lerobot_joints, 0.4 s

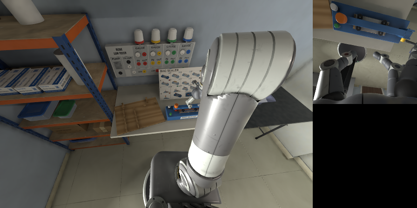R joints -22 14 -41 120 -4 59 33, 481 -110 1078, 1 1 -100, 28 -96 0, 49, tips 0 -37 176, 30 124 157, 0 35 178, -30 122 160. Torso joints 821. Base. Camera 15 158 1683, 61 1 -79, 2 -100 0
{"j1.pos": -21.8, "j2.pos": 13.5, "j3.pos": -40.5, "j4.pos": 119.9, "j5.pos": -3.8, "j6.pos": 58.7, "j7.pos": 32.7, "grip.pos": 32, "thumb_x.pos": 0.0, "thumb_y.pos": -37.3, "thumb_z.pos": 175.9, "index_x.pos": 30.3, "index_y.pos": 124.5, "index_z.pos": 157.1, "middle_x.pos": 0.0, "middle_y.pos": 35.0, "middle_z.pos": 178.5, "ring_x.pos": -30.3, "ring_y.pos": 121.9, "ring_z.pos": 159.5, "t1.pos": 820.9, "forward.pos": 0.0, "left.pos": 0.0, "turn_left.pos": 0.0}

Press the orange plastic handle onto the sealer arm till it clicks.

{"j1.pos": -22.0, "j2.pos": 12.7, "j3.pos": -42.8, "j4.pos": 120.0, "j5.pos": -4.4, "j6.pos": 59.9, "j7.pos": 39.3, "grip.pos": 32, "thumb_x.pos": 0.0, "thumb_y.pos": -37.3, "thumb_z.pos": 175.9, "index_x.pos": 30.3, "index_y.pos": 123.9, "index_z.pos": 157.6, "middle_x.pos": 0.0, "middle_y.pos": 35.2, "middle_z.pos": 178.5, "ring_x.pos": -30.3, "ring_y.pos": 125.7, "ring_z.pos": 155.9, "t1.pos": 820.8, "forward.pos": 0.0, "left.pos": 0.0, "turn_left.pos": 0.0}
